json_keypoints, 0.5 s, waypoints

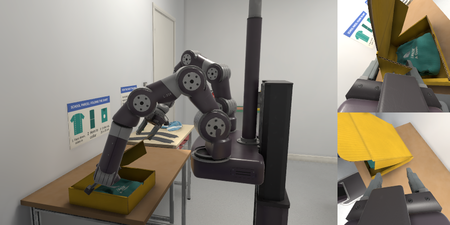R 464 -205 244, 41 54 -74, 90 -37 23, 70. L 482 121 171, 42 -85 -30, -56 2 -83, 69. Base. Camera -45 1015 580, 29 -94 -16, -96 -29 0
{"right": {"points": [414.8, -269.1, 331.9, 423.9, -188.2, 233.0, 504.8, -221.4, 254.1]}, "left": {"points": [431.6, 223.7, 207.0, 457.4, 122.0, 133.6, 507.5, 120.5, 207.4]}, "base": [0.0, 0.0, 0.000]}

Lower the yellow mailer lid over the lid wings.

{"right": {"points": [438.0, -219.3, 383.8, 431.5, -149.1, 278.6, 509.5, -163.4, 295.5]}, "left": {"points": [431.6, 223.6, 207.0, 458.4, 121.9, 135.1, 506.5, 120.6, 205.7]}, "base": [-0.2, 0.0, 0.000]}
